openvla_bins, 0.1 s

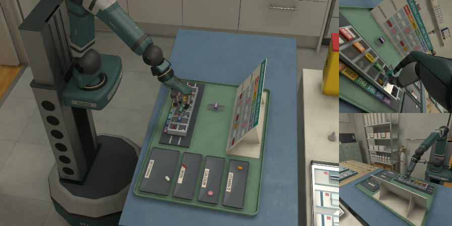R 43 -18 1730, -5 86 52, 96 18 -21, 1, tips 15 36 124, 16 60 125, 7 44 69. Base. Camera 1275, -3 -71 -70

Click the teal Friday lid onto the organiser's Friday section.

128 130 130 125 128 125 0 128 128 128 128 128 128 128 128 128 128 128 128
